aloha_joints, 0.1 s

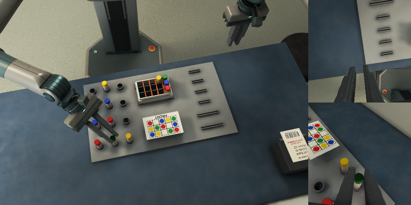R joints 87 28 -90 90 -102 44 13, 762 15 892, 42 57 -71, 80 -60 0, 19. L joints 130 76 -111 113 106 -103 45, 461 479 1012, -1 0 -100, 14 -99 0, 17. Torso joints 595. Base. Camera 1053 152 1791, -42 2 -91, 6 100 0
[2.273, 1.329, -1.933, 1.970, 1.849, -1.804, 0.786, 0.13, 1.515, 0.494, -1.571, 1.576, -1.781, 0.769, 0.226, 0.15, 0.595, 0.000, 0.000, 0.000]

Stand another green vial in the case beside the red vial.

[2.273, 1.330, -1.933, 1.970, 1.849, -1.804, 0.786, 0.13, 1.569, 0.475, -1.557, 1.649, -1.809, 0.828, 0.339, 0.00, 0.595, 0.000, 0.000, 0.000]
